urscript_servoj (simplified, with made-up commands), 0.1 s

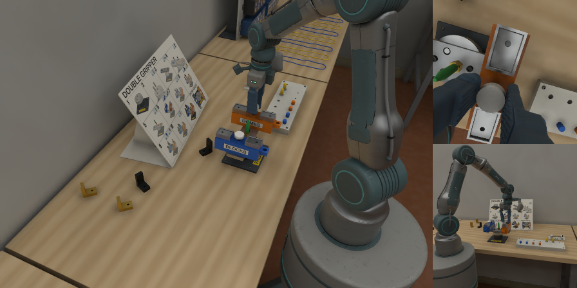R joints 25 16 115 0 49 142, 447 -194 1015, 0 0 -100, 22 -98 0, 28. Torso joints 174. Base. Camera 11 661 1695, 42 -61 -67, -81 -59 3
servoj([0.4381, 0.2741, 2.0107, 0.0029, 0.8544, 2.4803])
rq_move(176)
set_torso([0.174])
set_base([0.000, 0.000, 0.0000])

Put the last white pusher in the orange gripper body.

servoj([0.4362, 0.2806, 2.0148, 0.0002, 0.8426, 2.4843])
rq_move(255)
set_base([0.000, 0.000, -0.0003])
